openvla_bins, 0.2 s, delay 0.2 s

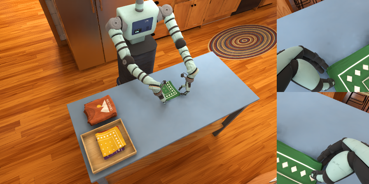R 203 52 1453, 23 8 97, 40 90 -17, 22, tips 13 22 104, 17 57 106, 3 57 106. L 345 -4 1503, -56 38 73, -40 -90 17, 23, tips 13 -22 104, 18 -57 106, 3 -57 105. Base. Camera 2098, 3 -57 -82

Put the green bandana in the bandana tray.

126 131 125 128 128 128 74 128 128 128 128 128 128 128 128 128 132 129 127 128 128 128 74 128 128 128 128 128 128 128 128 128 128 128 128
